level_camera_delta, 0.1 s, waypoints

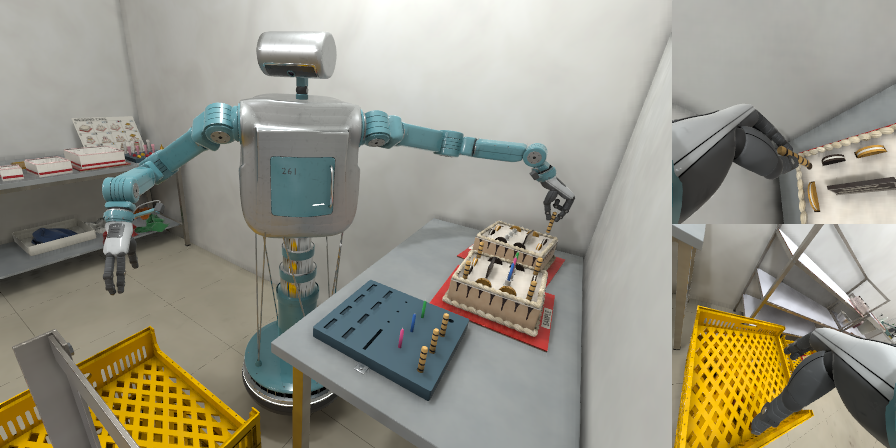R -508 471 726, 0 100 0, 19 0 -98, 96, tips 15 -12 123, 21 106 124, 4 106 125. L 756 365 1039, -1 100 0, -93 -1 37, 1, tips 15 -34 124, 16 -56 126, 7 -45 63. Base. Camera 506, 2 38 92, 100 -5 0

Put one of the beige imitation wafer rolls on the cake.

R500500500 L507520505500500499499t501489497i501510496m500500500 B500500500
